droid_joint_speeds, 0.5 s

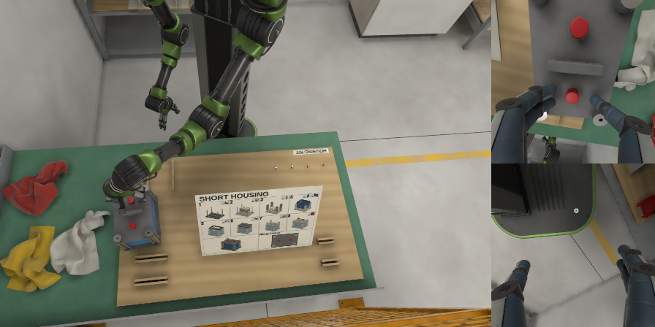R joints 1 -28 84 0 -95 0, 129 -222 548, 0 0 -100, 100 0 0, 126, tips 0 -75 146, 12 74 147, -12 74 147. L joints -14 44 75 25 -89 144, 707 25 1010, -1 2 -100, 57 -82 -2, 49, tips 0 34 145, 12 -33 146, -12 -33 147. Torso joints 603. Base. Camera 882 459 2075, -40 -11 -91, -39 92 7

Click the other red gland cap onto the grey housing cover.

[0.00, 0.00, 0.00, 0.00, 0.00, 0.00, 0.00, 0.000, 0.000, 0.000, 0.000, 0.000, 0.000, 0.000, 0.000, 0.000, 0.01, 0.02, 0.43, 0.03, -0.36, 0.19, 0.60, 0.000, 0.000, 0.000, 0.000, 0.000, 0.000, 0.000, 0.000, 0.000, 0.000, 0.000, 0.000, 0.000]
